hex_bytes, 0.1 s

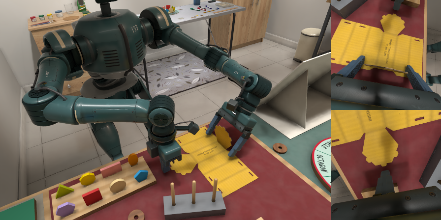R -34 533 428, -2 100 -1, 46 0 -89, 0. L 145 532 521, -51 81 -27, -46 0 89, 105. Base. Camera 554, -4 60 80, 100 6 0

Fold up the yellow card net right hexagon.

8097FA823807809814FFF7D77F78398008008000AD800800800
